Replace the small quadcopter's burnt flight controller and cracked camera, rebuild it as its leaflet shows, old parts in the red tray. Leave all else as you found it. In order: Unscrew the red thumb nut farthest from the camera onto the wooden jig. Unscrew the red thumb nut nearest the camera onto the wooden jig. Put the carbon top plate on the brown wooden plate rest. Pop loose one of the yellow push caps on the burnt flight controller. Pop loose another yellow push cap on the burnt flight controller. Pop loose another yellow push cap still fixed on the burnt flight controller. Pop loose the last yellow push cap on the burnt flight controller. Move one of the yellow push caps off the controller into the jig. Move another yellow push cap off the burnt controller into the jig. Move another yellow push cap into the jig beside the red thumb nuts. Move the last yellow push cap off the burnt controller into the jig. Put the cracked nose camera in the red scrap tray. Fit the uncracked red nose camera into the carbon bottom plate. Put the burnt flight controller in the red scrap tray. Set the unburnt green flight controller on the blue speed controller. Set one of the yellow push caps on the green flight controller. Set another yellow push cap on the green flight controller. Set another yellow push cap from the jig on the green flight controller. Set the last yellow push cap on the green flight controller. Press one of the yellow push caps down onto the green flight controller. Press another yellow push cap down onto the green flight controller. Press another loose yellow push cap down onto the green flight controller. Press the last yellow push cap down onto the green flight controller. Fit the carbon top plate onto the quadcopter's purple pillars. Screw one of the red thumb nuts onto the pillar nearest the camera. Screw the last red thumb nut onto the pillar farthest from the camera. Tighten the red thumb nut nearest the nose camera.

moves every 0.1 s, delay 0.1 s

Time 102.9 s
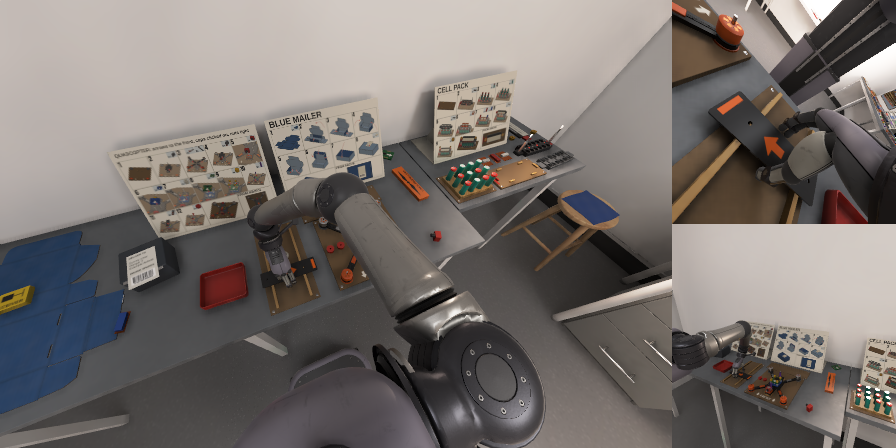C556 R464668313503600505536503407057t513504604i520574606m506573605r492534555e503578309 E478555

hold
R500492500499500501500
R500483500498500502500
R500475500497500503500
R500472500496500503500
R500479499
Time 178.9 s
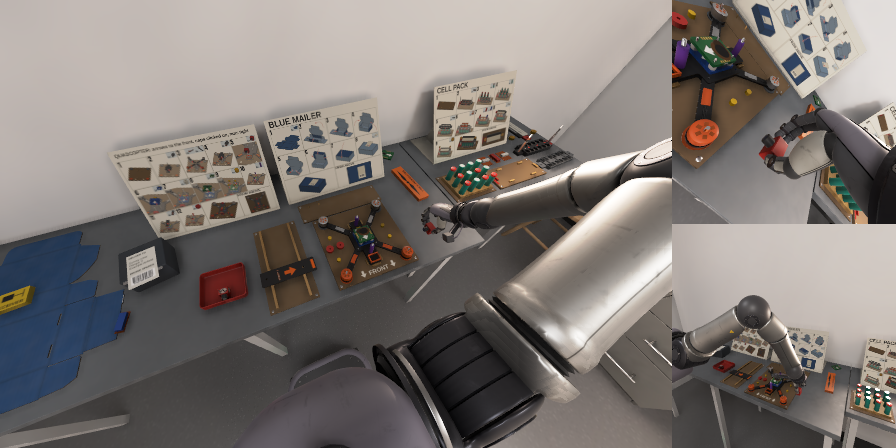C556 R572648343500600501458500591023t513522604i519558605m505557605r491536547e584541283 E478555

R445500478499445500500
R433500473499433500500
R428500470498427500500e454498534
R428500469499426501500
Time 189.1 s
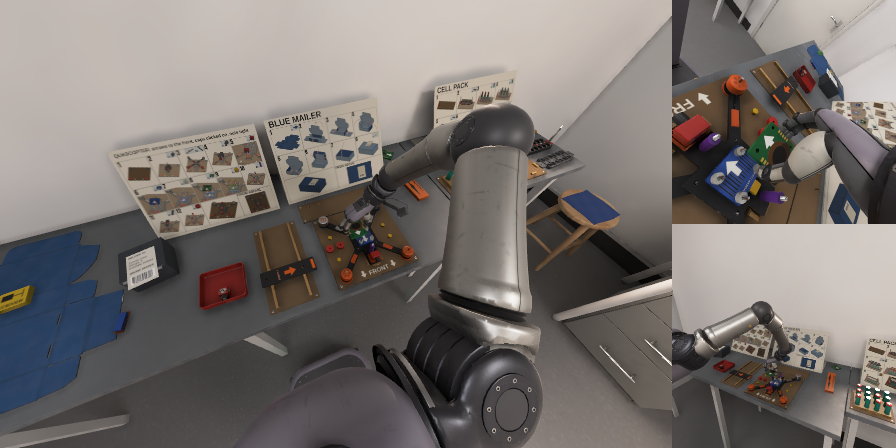C556 R513650342500600500407500464049t513506604i520568605m505568605r492536546e550550309 E478555

R420498471e461493502
R418499470500501500500e458497502
R417500470e454499501
R417499470e451502499
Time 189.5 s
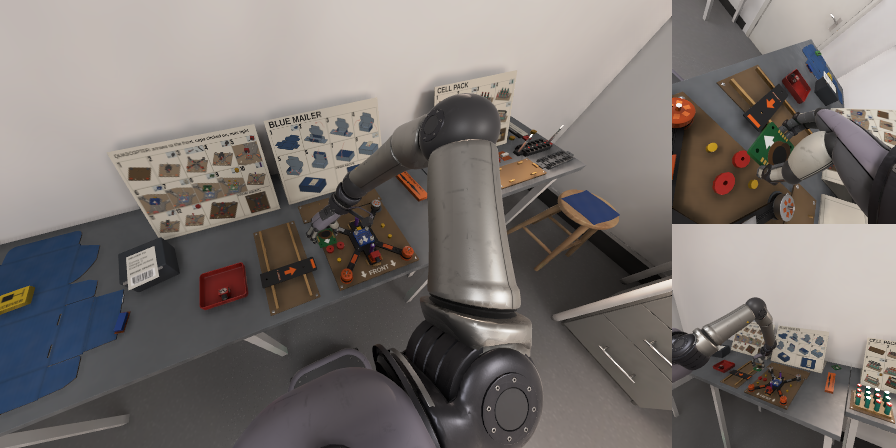C556 R488649333500600500406500465049t513506604i520568605m505568605r492536546e539547310 E478555

R417499470e449504497
R417500470500501500500e446506494
R416500470e444508490
R417500470
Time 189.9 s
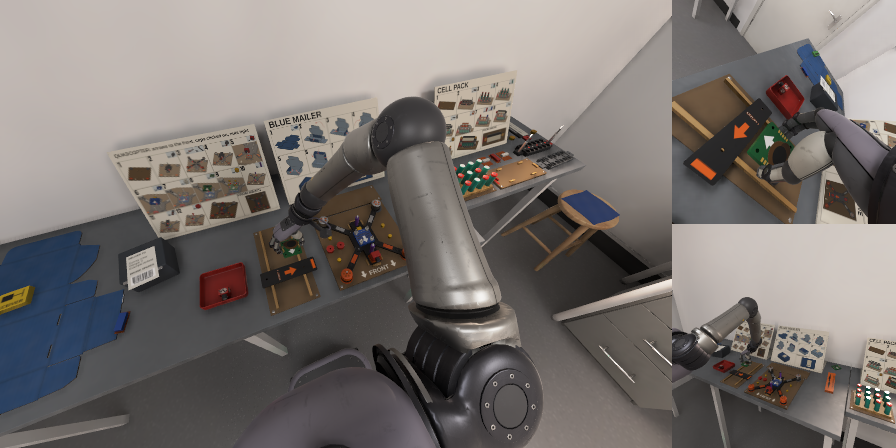C556 R463650325501600500406501465049t513506604i520568605m505568605r492536546e523548309 E478555

R417499470
R417499470501501501500
R419499471e442516473
R423501472e446521472
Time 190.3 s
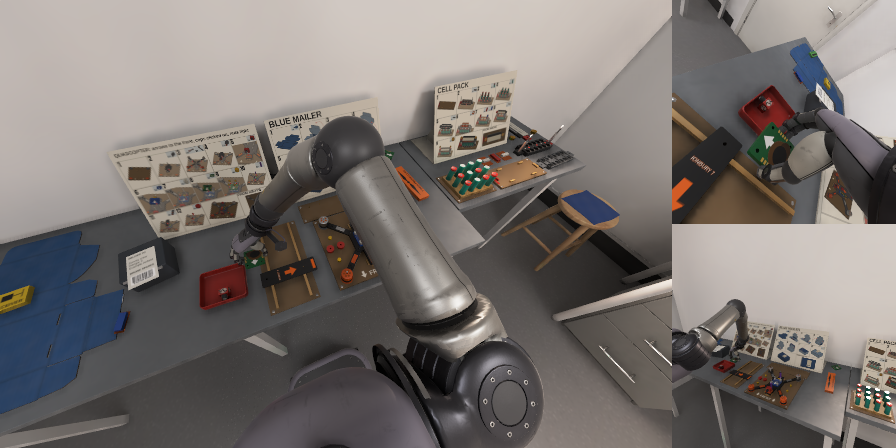C556 R438649316501600500406501466049t513506604i520568605m505568605r492536546e504550303 E478555

R433507475500501501500e454526474
R447513480e462530479
R465520487e475530487
R482521493e487525495
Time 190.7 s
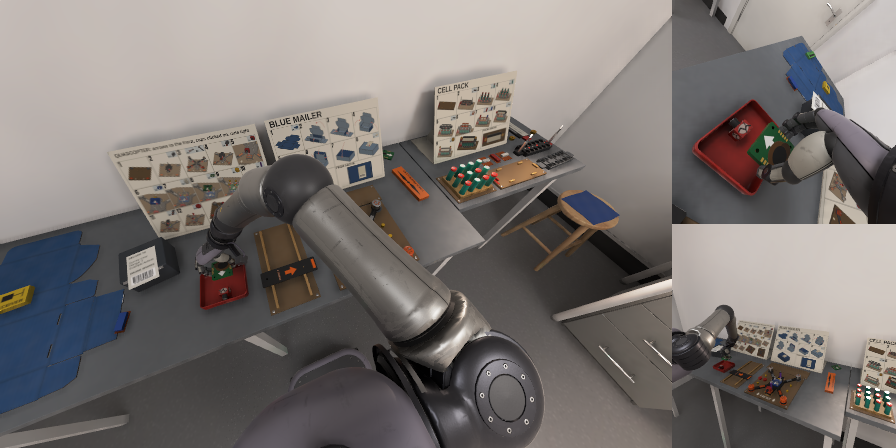C556 R418652309501600500406501467049t513506604i520568605m505568605r492536546e489558295 E478555

R493516497
R498509499
hold
hold
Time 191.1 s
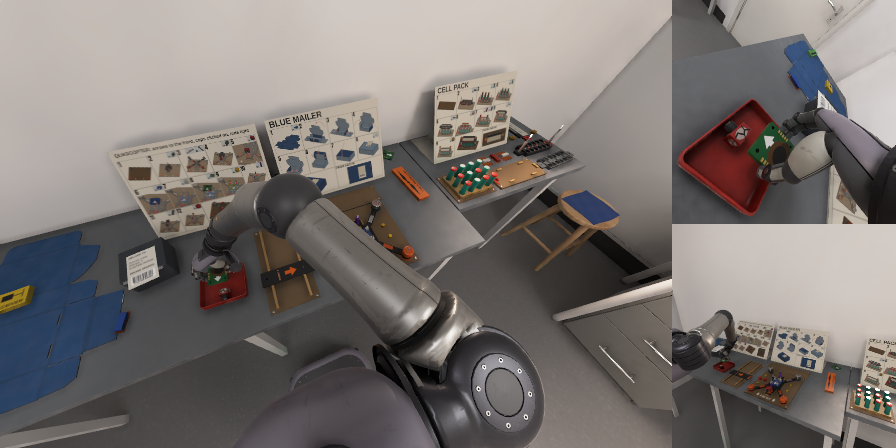C556 R414657308500600500406500467049t513506604i520568605m505568605r492536546e485564294 E478555

hold
Rt500518498i500491499
hold
hold
R501499499
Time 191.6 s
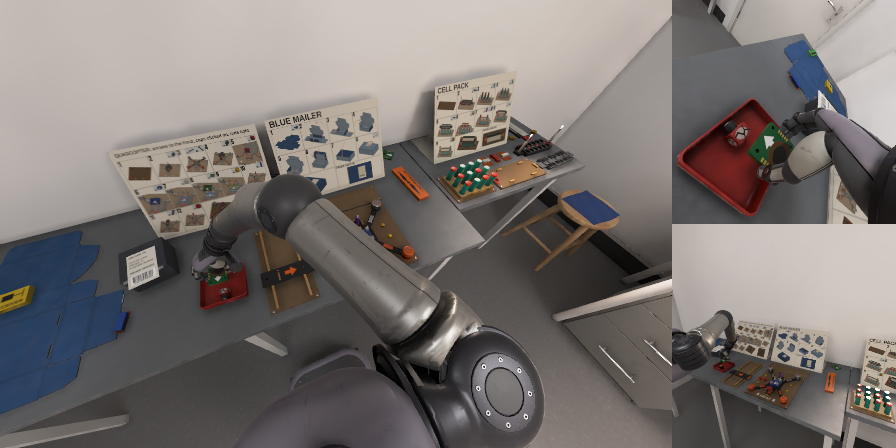C556 R414657308500600500406500467049t513506604i520568605m505568605r492536546e485565294 E478555

hold
R501499500
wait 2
R501508499
R501516499
R501525498
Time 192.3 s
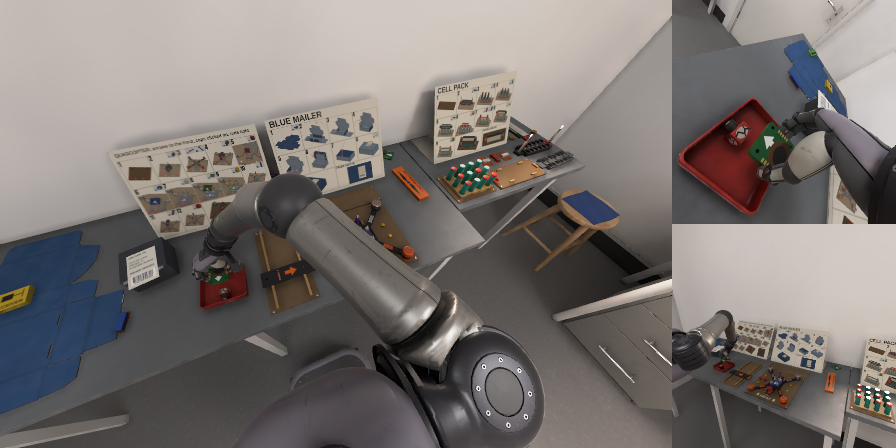C556 R415658308500600500406500467049t512506604i520568605m505568605r492536546e486565294 E478555

R500528499
R500526499
R500521499t501513499i499494499m500493499
R500514499t500505500i500498500m500498500
